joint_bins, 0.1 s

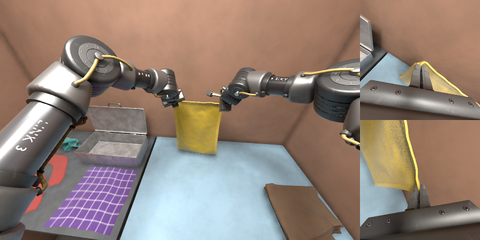R joints 112 12 -122 69 -45 -15 -120, 814 -155 1300, 79 0 -62, 62 0 79, 3. L joints 118 -1 -141 69 -36 -6 -168, 808 103 1298, 78 0 -62, 25 -91 32, 3. Torso joints 926. Base. Head 6 34. Camera 140 9 1640, 82 8 -57, 10 -100 0

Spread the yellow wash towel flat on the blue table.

127 128 128 126 128 130 127 0 127 128 128 126 128 129 127 13 128 128 128 128 128 128
